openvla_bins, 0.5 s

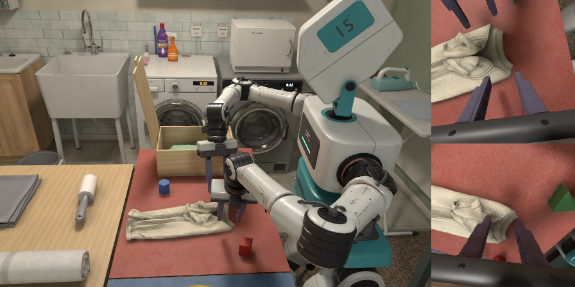R 10 153 1139, 3 98 18, 95 -9 31, 46. L 41 222 1024, -7 64 76, 100 6 5, 46. Base. Camera 773, 3 -87 -50

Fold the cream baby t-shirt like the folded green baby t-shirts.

138 135 132 122 148 128 92 129 131 135 135 121 116 92 128 128 128
